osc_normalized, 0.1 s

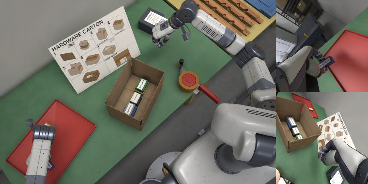R 605 -175 1038, -2 -3 -100, 42 91 -4, 0, tips 15 42 123, 22 51 126, 4 50 125, -13 51 122, -28 53 110. L 414 533 946, -12 -9 -99, 23 -97 6, 20, tips 15 -26 124, 23 -60 126, 6 -60 125, -10 -41 57, -21 -41 52. Base. Camera 103 247 2030, 33 -19 -93, -52 -86 0

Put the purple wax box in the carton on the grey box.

[0.000, 0.000, 0.000, 0.000, 0.000, 0.000, 1.00, 0.000, 0.000, 0.000, 0.000, 0.000, 0.000, 0.000, 0.000, 0.000, 0.000, 0.000, 0.000, 0.000, 0.000, 0.000, 0.023, -0.184, 0.073, 0.001, -0.005, -0.137, 0.89, 0.000, 0.000, 0.000, 0.000, 0.000, 0.000, 0.000, 0.000, 0.000, 0.000, 0.000, 0.000, 0.000, 0.000, 0.000, 0.000, 0.000, 0.000]
